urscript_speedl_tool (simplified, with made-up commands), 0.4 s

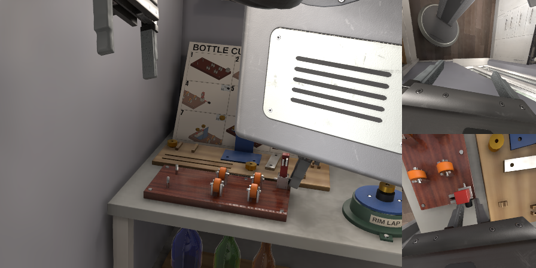R 239 458 956, -26 96 7, 23 -1 97, 25. L -92 136 642, 12 84 -52, -39 -44 -81, 110. Camera 1358, 2 35 94, 100 -5 0

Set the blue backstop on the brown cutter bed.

right: speedl(in_tool([-0.001, 0.024, -0.056, 0.02, 0.04, 0.01]), a=5)
right: rq_move(196)
left: speedl(in_tool([0.000, 0.000, 0.000, 0.00, 0.00, 0.00]), a=5)
left: rq_move(0)
